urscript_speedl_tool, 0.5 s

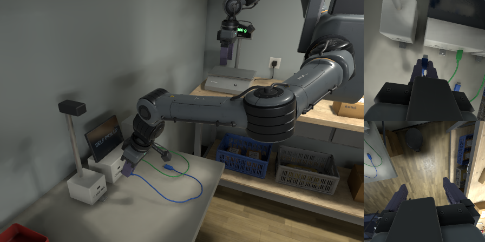R 196 255 1064, 0 100 0, 38 0 93, 94. L -163 527 648, -38 91 16, 38 0 92, 16. Base. Camera 603, 1 46 89, 100 -2 0

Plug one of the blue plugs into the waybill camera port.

speedl(in_tool([0.000, 0.000, 0.000, 0.00, 0.00, 0.00]), a=5) # right
rq_move(0) # right
speedl(in_tool([0.006, -0.085, 0.024, 0.00, 0.00, 0.00]), a=5) # left
rq_move(255) # left
set_base([0.000, 0.000, 0.000])
